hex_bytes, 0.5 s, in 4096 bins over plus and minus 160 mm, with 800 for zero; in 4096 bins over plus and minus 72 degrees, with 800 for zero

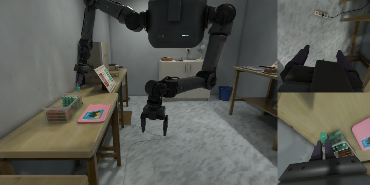R -450 256 1136, -25 95 -20, 87 13 -47, 14. L 67 395 665, 0 100 0, -95 0 31, 94. Base. Camera 408, 0 29 96, 100 1 0

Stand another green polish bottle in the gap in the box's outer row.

65A8916E87368931D2DBC800800800800800800000800800800
